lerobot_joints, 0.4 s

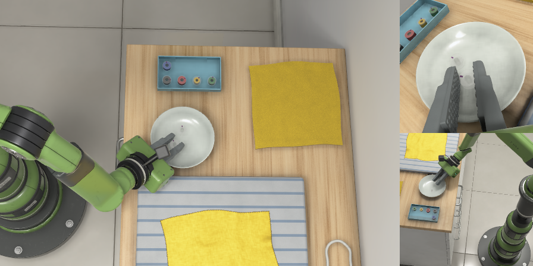R joints 24 58 105 -65 -61 -143, 504 -26 33, 59 59 -55, 71 -71 0, 18. Camera 481 -380 1313, 5 28 -96, 100 0 5
{"j1.pos": 24.3, "j2.pos": 57.9, "j3.pos": 104.7, "j4.pos": -65.3, "j5.pos": -61.0, "j6.pos": -142.6, "grip.pos": 17}

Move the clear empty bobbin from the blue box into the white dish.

{"j1.pos": 23.6, "j2.pos": 60.9, "j3.pos": 103.1, "j4.pos": -63.4, "j5.pos": -61.0, "j6.pos": -144.5, "grip.pos": 0}
